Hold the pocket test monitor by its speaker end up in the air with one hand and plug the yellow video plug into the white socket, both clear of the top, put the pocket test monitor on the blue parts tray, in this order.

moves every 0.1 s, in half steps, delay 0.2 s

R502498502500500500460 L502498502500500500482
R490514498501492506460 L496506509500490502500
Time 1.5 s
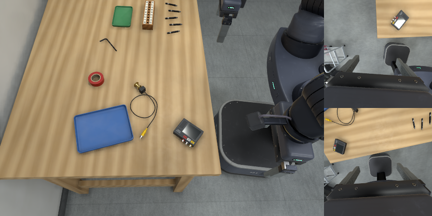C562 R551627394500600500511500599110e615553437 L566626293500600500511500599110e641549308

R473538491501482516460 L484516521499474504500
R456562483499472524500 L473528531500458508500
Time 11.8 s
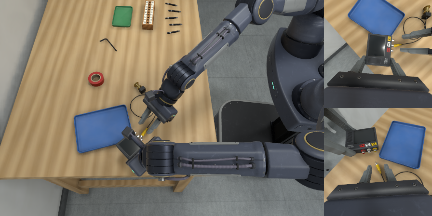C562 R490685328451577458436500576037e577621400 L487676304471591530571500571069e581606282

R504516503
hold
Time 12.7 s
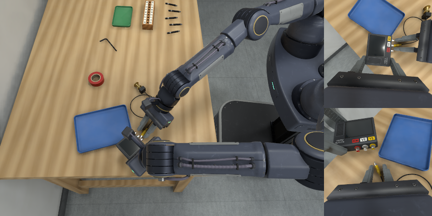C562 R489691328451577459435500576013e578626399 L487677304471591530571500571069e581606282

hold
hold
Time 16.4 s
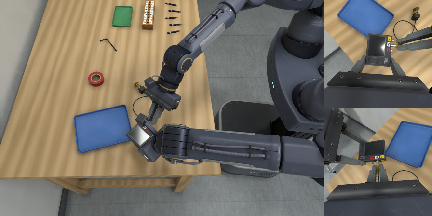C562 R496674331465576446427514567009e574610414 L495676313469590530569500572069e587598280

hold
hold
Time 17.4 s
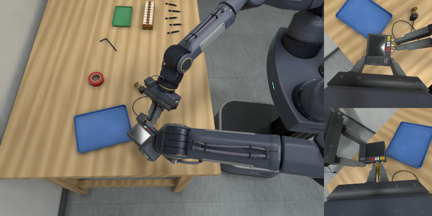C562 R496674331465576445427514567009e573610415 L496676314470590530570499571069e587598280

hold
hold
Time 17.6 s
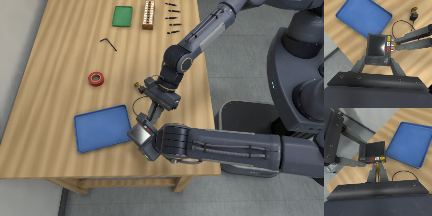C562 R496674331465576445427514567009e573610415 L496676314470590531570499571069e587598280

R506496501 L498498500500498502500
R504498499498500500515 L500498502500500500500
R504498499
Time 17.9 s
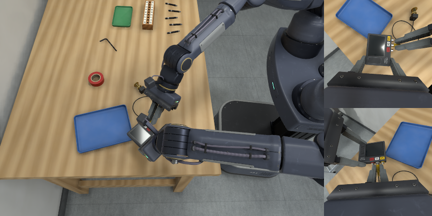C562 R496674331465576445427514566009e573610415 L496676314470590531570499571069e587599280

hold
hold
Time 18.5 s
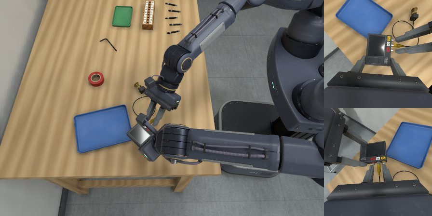C562 R497673332465576445427514566024e574608417 L495676314470590531570499571069e586599280

R543458560 L504496503
R550462567
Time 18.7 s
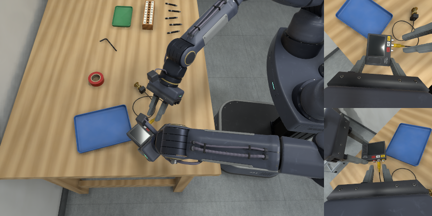C562 R501668336465575445427514566024e575601422 L495676314470590531570499571069e586599280

R555464570
R554470568
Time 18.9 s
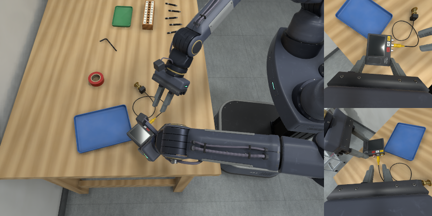C562 R506664343465575445427514567024e577592430 L496676314470590531570499571069e587599280

R549474563
R542476553
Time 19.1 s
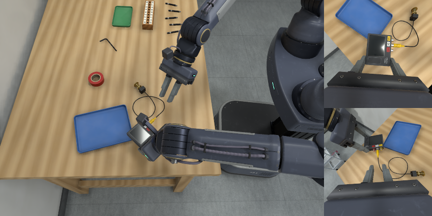C562 R511660351464575445427514567024e580585438 L496676314470590531570499571069e587599280

R536478544
R523488527
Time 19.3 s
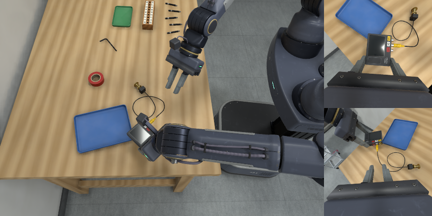C562 R516658357464575445427514567024e584580443 L496676314470590531570499571069e586599280

hold
hold
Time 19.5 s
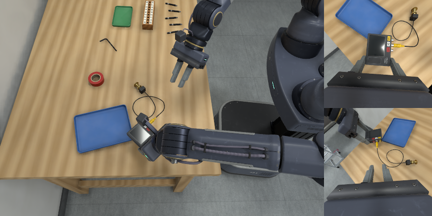C562 R519657360465576445427514566024e586578446 L496676314470590531570499571069e586599280

hold
hold
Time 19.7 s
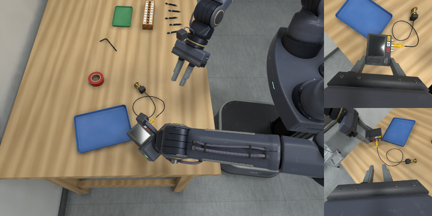C562 R519657360465576445427514566024e586578446 L496676314470590531570499571069e586599280

hold
hold
L504496503
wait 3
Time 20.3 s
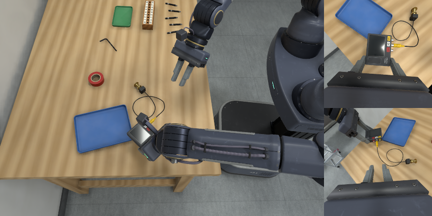C562 R519657360465576445427514566024e586578446 L496676314470590531570499571069e587599280

L488496510500486502500
L474496519500470502500
L464496527500460500500
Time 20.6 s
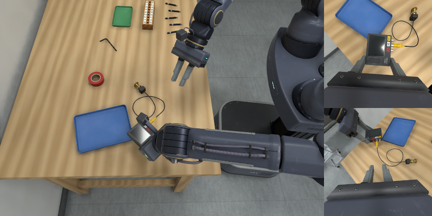C562 R519657360465576445427514566024e586578446 L495676314470590530569499573069e586598281

L457498532500452500500
L455498534500448502500
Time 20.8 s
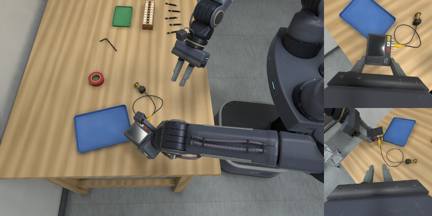C562 R519657360465576445427514566024e586578446 L492676317466590526559499581069e583596285

L454498536498444502500
L455496534498444500500
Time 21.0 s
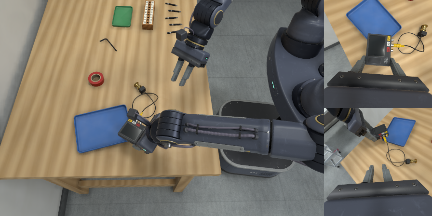C562 R519657360465576445427514566024e586578446 L487676320462590519542499591069e579594292

L455496534500446500500e456506577
L456500534500446502500e458516575
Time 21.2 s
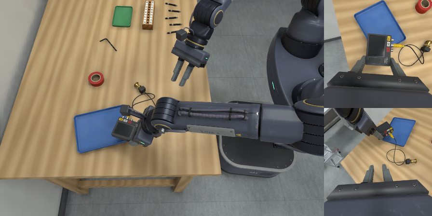C562 R519657360465576445427514566024e586578446 L481676324459591509522500598069e574592301

L459506533500450502500
L464516529500460502500
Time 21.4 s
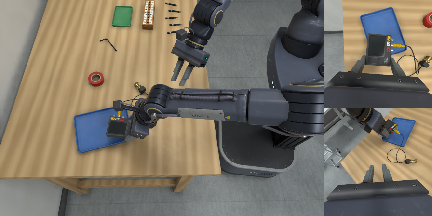C562 R519657360465576445427514566024e586578446 L476676328458591501502500600069e570594309

L471526525500470502500
L480534520500482500500
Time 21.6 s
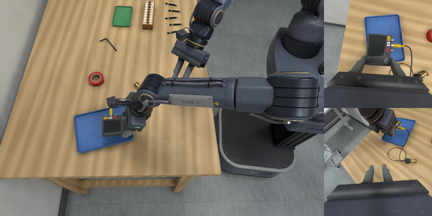C562 R519657360465576445427514566024e586578446 L471678331458590493484500599069e566597317

L489532512
L497520505
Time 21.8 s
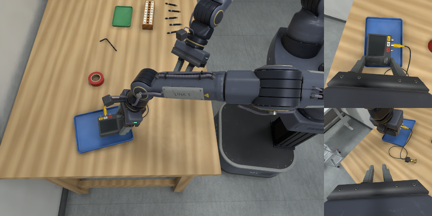C562 R519657360465576445427514566024e586578446 L468681334459590489474500597069e563601321

L502504502500500502500
hold
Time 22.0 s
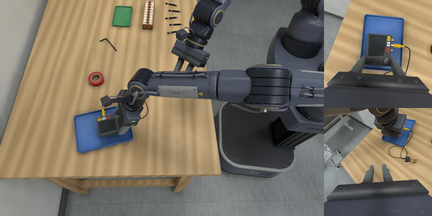C562 R519657360465576445427514566024e586578446 L467685335459591488473500596069e562604322

hold
L502506502
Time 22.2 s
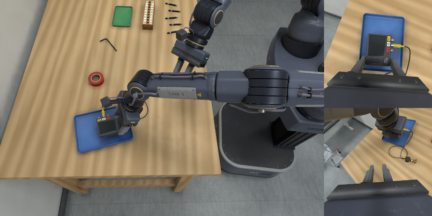C562 R519657360465576445427514566024e586578446 L467685335459590488473500596069e562604322

L502514502
L502518500
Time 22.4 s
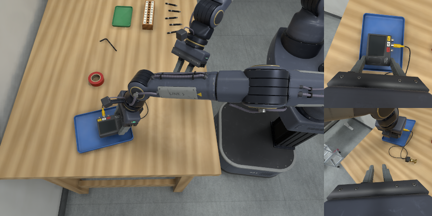C562 R519657360465576445427514566024e586578446 L467685335459590488473500596069e562604322

L502512500
L502510500
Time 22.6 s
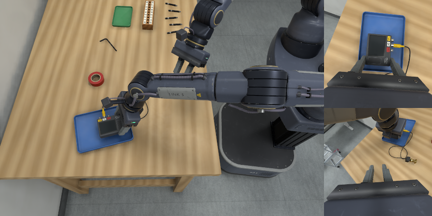C562 R519657360465576445427514566024e586578446 L467688335459590488473500596069e562605323

L502506500
L502502500
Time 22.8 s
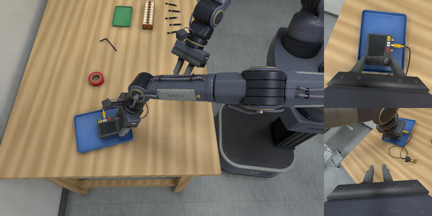C562 R519657360465576445427514566024e586578446 L467689335459590488473500596069e562606323

hold
hold
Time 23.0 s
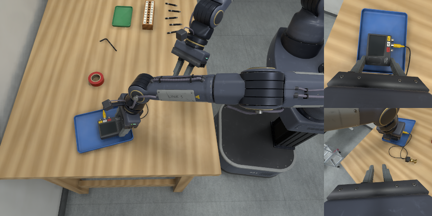C562 R519657360465576445427514566024e586578446 L467690335459590488473500596069e562606323

L502498500500500500516
hold
hold
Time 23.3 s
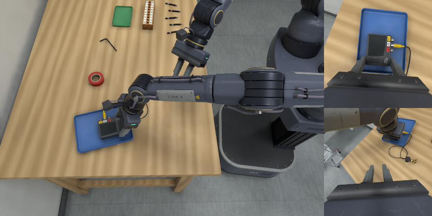C562 R519657360465576445427514566024e586578446 L467690335459590488473500596069e561607323

hold
hold
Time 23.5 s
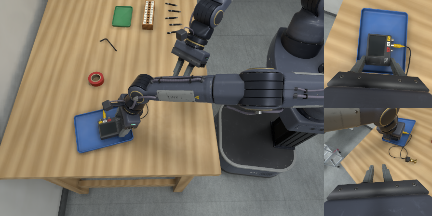C562 R519657360465576445427514566024e586578446 L467690335459590488473500596085e561607323

hold
L507486504
L513464505
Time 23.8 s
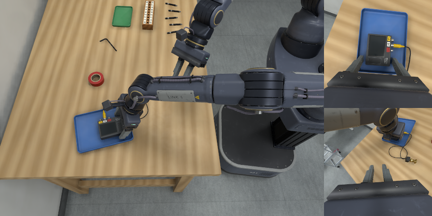C562 R519657360465576445427514566024e586578446 L467690335459590488473500596085e561607323

L523442507
L538430512
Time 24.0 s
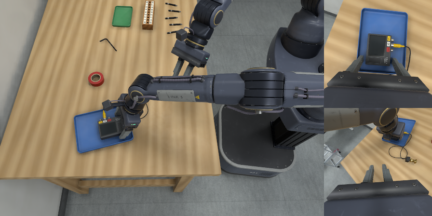C562 R519657360465576445427514566024e586578446 L468688335459590488473500596085e562603322

L548428514
L552434514
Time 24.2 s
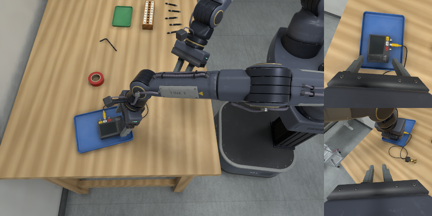C562 R519657360465576445427514566024e586578446 L470682336459590488473500596085e566596321

L552442516500500500500
L548452516e531454490
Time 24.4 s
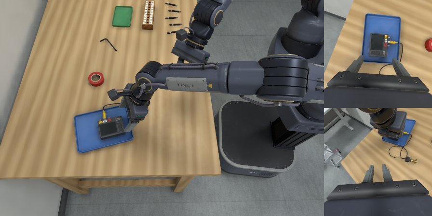C562 R519657360465576445427514566024e586578446 L476674337459590488473500596085e570588320

L533466509
L516484503
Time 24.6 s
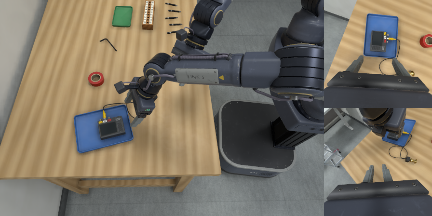C562 R519657360465576445427514566024e586578446 L481668339458590488473500596085e574582319

hold
hold
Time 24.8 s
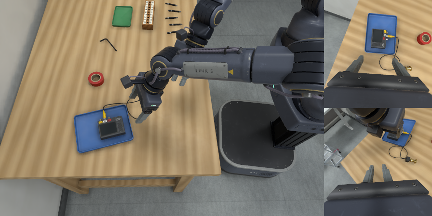C562 R519657360465576445427514566024e586578446 L484665339458590488473500596085e575580319

hold
hold
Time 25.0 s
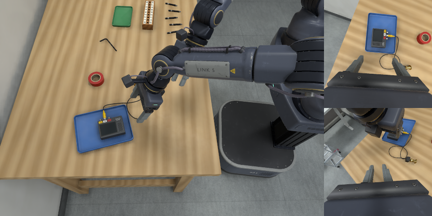C562 R519657360465576445427514566024e586578446 L484665339459590488473500596085e575580319

hold
hold
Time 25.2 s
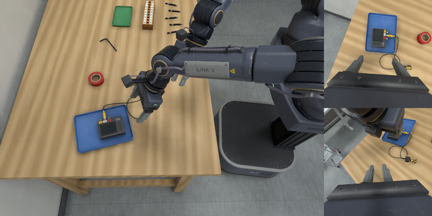C562 R519657360465576445427514566024e586578446 L484665339459590488473500596085e575580319

hold
hold
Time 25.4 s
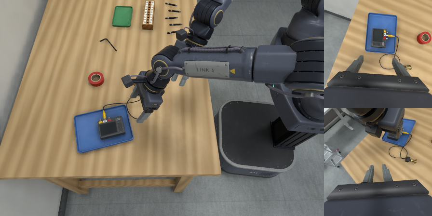C562 R519657360465576445427514566024e586578446 L484665339459590488473500596085e575580319

hold
hold
